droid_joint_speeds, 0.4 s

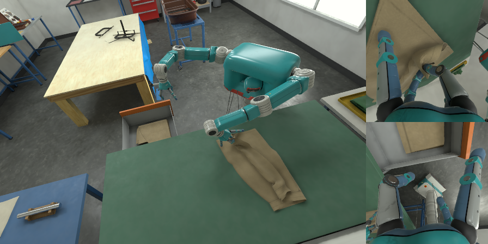R joints 78 75 -61 84 -84 98 27, 509 -419 408, 0 0 -100, -100 0 0, 66, tips 0 -40 123, 92 0 112, 0 40 123, -96 0 109. L joints 96 6 -105 29 -59 115 -86, 473 111 293, -54 37 -76, -57 -82 0, 1, tips 0 0 122, 85 0 118, 0 -14 122, -83 0 119. Torso joints 381. Base. Camera 1047 378 1190, -41 -51 -76, -68 72 -12

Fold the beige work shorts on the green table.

[0.00, 0.00, 0.00, 0.00, 0.00, 0.00, 0.00, 0.47, 0.000, 0.000, 0.000, 0.000, 0.000, 0.000, 0.000, 0.000, 0.000, 0.000, 0.000, 0.000, 0.00, 0.00, 0.00, 0.00, 0.00, 0.00, 0.00, 0.51, 0.000, 0.143, 0.043, 0.026, 0.000, -0.021, 0.000, -0.138, 0.058, -0.021, 0.000, -0.017, 0.000, 0.000, 0.000, 0.000]
